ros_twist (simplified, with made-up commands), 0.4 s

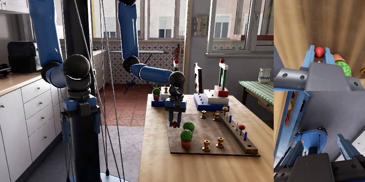R 480 -216 165, 0 0 -100, 0 -100 0, 94. L 420 267 52, 0 0 -100, 78 62 0, 27. Base. Camera 1123 -431 495, -80 54 -27, 56 83 0

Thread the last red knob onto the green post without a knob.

right_twist: {linear: {x: 0.000, y: 0.000, z: 0.000}, angular: {x: 0.00, y: 0.00, z: 0.00}}
right_gripper: {position: 0.094}
left_twist: {linear: {x: -0.032, y: 0.168, z: 0.138}, angular: {x: 0.02, y: -0.06, z: 0.06}}
left_gripper: {position: 0.000}
cmd_vel: {linear: {x: 0.000, y: 0.000}, angular: {z: 0.000}}
